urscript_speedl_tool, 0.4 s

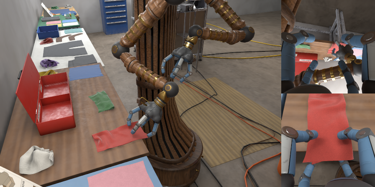R -47 732 863, -65 72 -24, 24 49 84, 78, tips 0 -49 177, 46 0 177, -1 48 177, -49 1 177. L 176 550 1138, -47 82 -33, 88 41 -25, 100, tips 0 60 179, 60 0 179, 0 -59 179, -60 0 179. Base. Camera 1599, -2 51 86, 100 3 0

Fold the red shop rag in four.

speedl(in_tool([0.002, -0.003, -0.014, 0.00, 0.00, 0.00]), a=5) # right
rq_move(167) # right
set_thumb([0.000, 0.010, 0.000]) # right
set_index([-0.011, 0.000, 0.000]) # right
set_middle([0.002, -0.009, 0.000]) # right
set_ring([0.008, 0.000, 0.002]) # right
speedl(in_tool([0.000, 0.000, 0.000, 0.00, 0.00, 0.00]), a=5) # left
rq_move(125) # left
set_thumb([0.000, 0.000, 0.000]) # left
set_index([0.000, 0.000, 0.000]) # left
set_middle([0.000, 0.000, 0.000]) # left
set_ring([0.000, 0.000, 0.000]) # left
set_base([0.000, 0.000, 0.000])
